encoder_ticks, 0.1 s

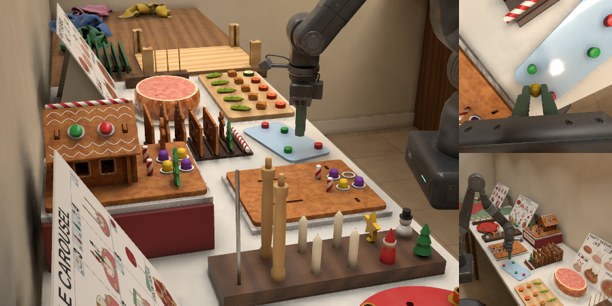R joints -4 32 109 0 38 14, 439 -37 68, 0 0 -100, -17 -99 0, 18. Torso joints 435. Base. Camera 562 1266 580, 3 -91 -40, -100 -3 0
1999,2417,3289,2047,2484,2208,18,435,0,0,2048

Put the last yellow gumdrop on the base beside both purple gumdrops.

1911,2381,3342,2051,2466,2205,15,435,0,0,2048
